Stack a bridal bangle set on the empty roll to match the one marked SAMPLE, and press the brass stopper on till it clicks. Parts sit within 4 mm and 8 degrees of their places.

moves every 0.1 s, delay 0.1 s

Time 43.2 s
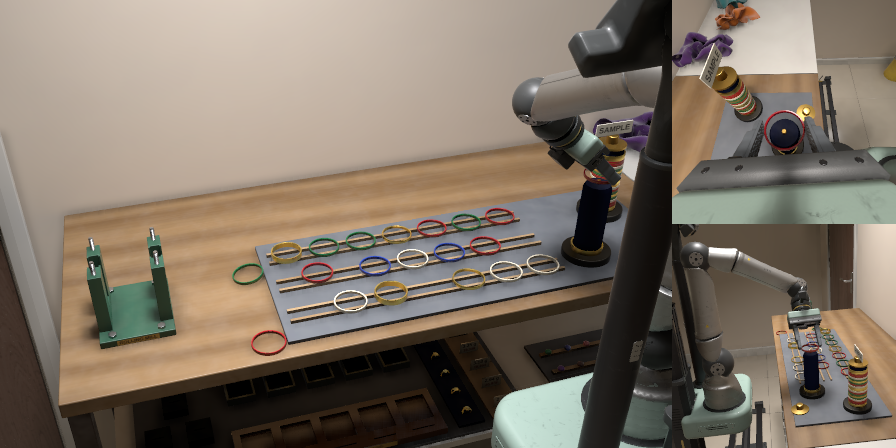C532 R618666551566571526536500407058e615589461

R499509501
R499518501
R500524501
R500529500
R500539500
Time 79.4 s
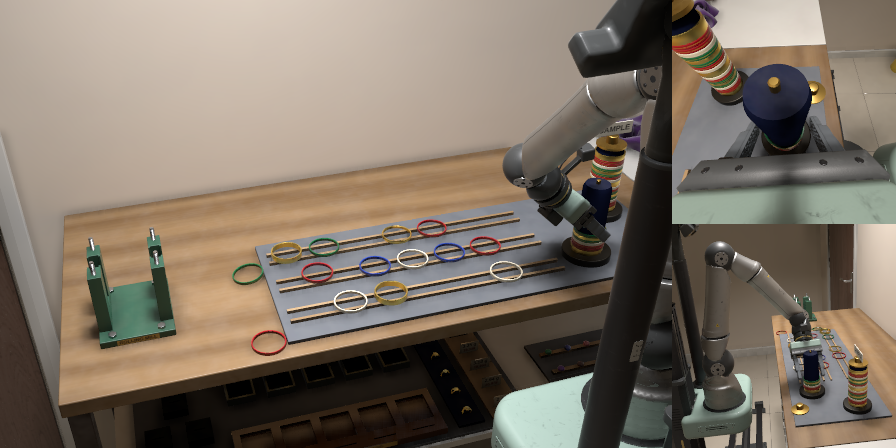C532 R615694551566571526536500407072e608590478

R451499495500496500500
R447502503499494500500
R447504511499492500500
R448506515500490500500
R450506515500490501500
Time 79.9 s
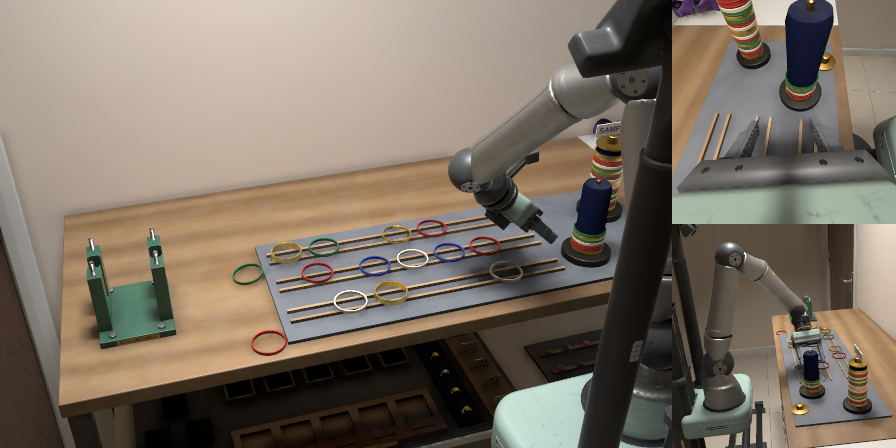C532 R589694551564571531545500410072e600592486

R459504512500492501500
R472503509500495500500
R485502504500497500500
hold
hold
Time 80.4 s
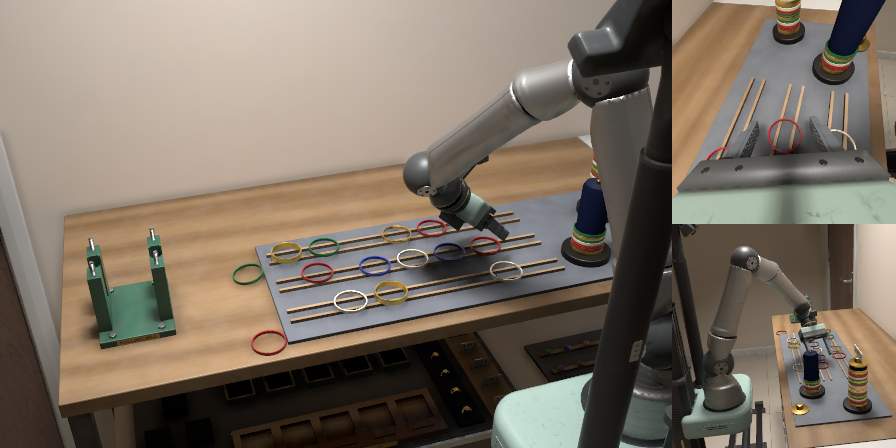C532 R570697556559571539555499417072e591596494

hold
R501512501
R501523501
R500523501
R500517500
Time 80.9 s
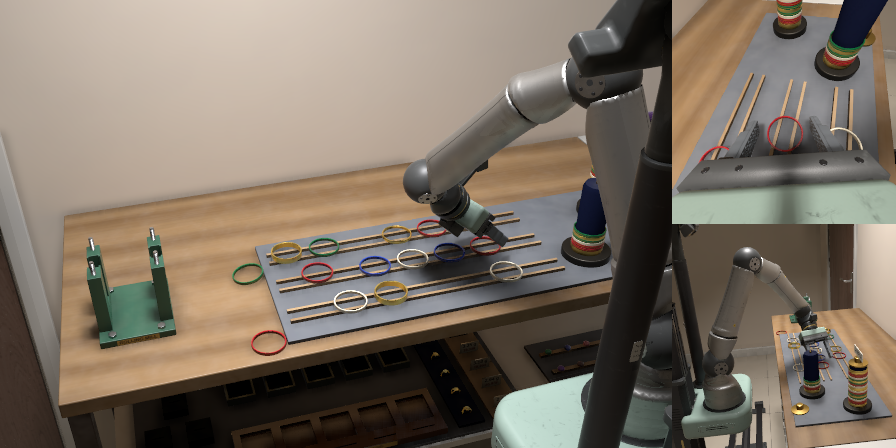C532 R570702556559571539556500417072e589598496

R500509500
R500503500
hold
R500500500500500500482
hold
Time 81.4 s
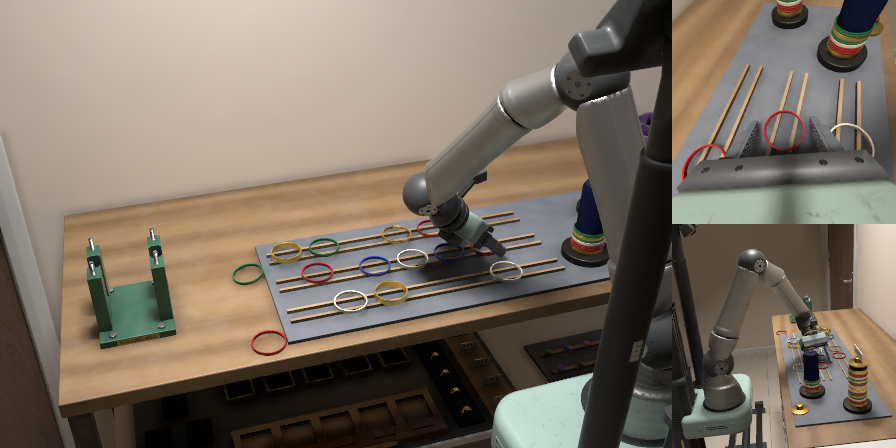C532 R570706556559571539556500417072e587599499

hold
hold
R500500500500500500496
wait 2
R501488500
R504474500
R512462498500502500500
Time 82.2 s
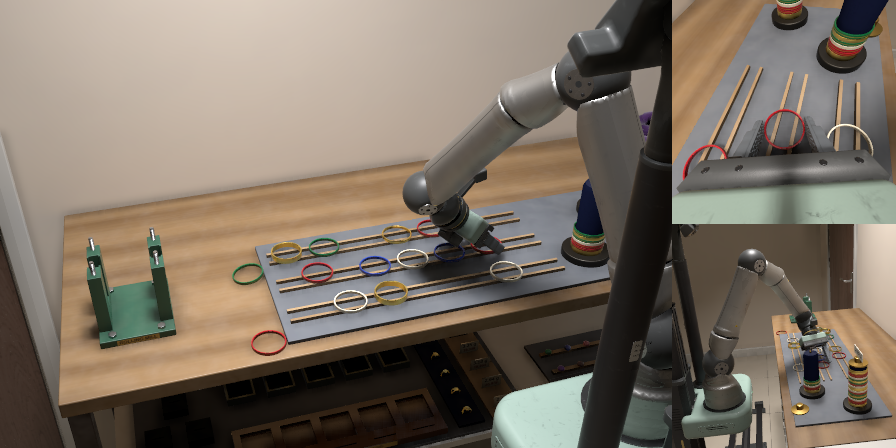C532 R570704557559571539556500417058e588599498

R520457498500504500500
R527456497500505500500
R531458497500506500500
R534459496500506499500
R535460496500506499500
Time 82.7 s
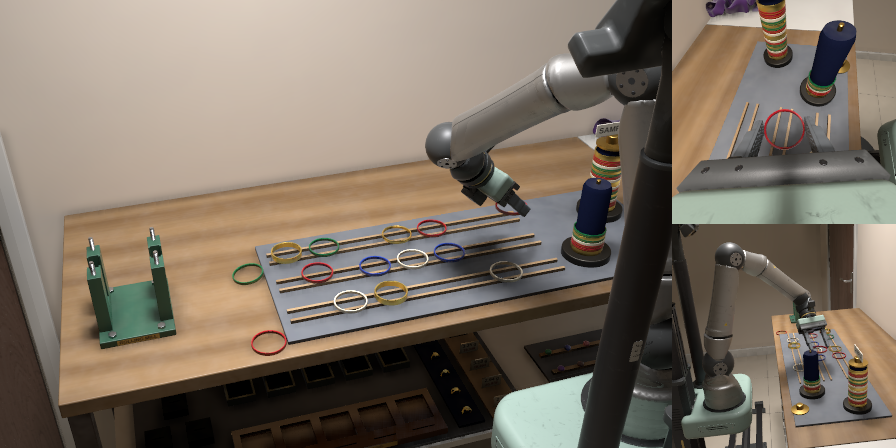C532 R582682555561571535550500413058e601591482

R538465496500506500500
R543472496500506500500
R547484495500505499500
R548495495500505499500
R540501496500504500500
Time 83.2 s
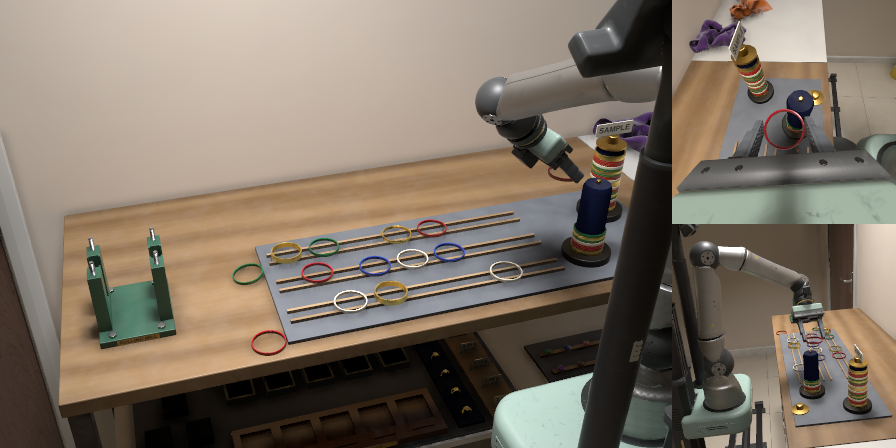C532 R604665553564571528540500408058e612589466

R528503497
R514502498501501499500
hold
hold
hold
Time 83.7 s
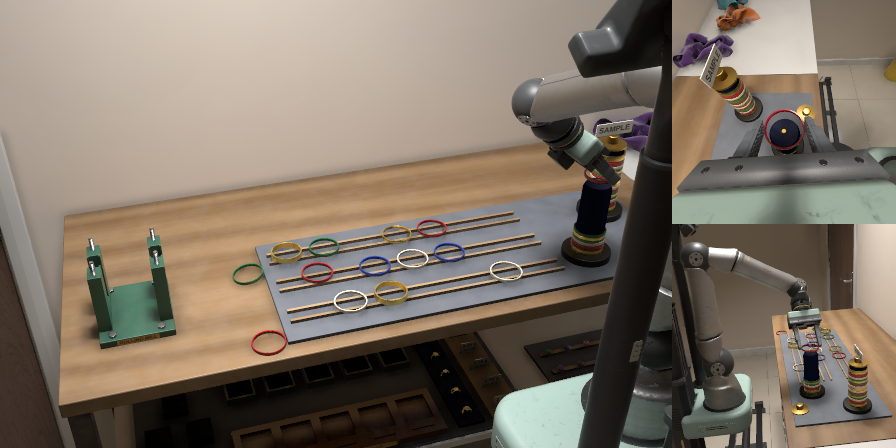C532 R617666551566570526536500407058e615589461

R499507501
R498515501
R499519501
R500522500
R500529500
